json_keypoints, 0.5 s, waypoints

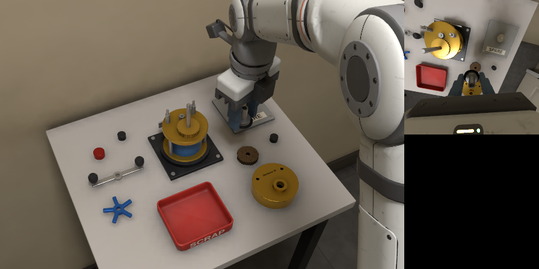R 569 -117 121, 0 0 -100, 33 -95 0, 36. Camera 92 220 763, 56 -30 -77, -44 -90 3
{"arm": {"points": [568.6, -116.9, 240.6, 560.0, -90.5, 120.5, 578.4, -143.9, 120.7]}}

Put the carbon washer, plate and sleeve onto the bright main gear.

{"arm": {"points": [605.5, -44.9, 302.1, 604.8, -35.1, 182.0, 607.0, -56.4, 182.1]}}
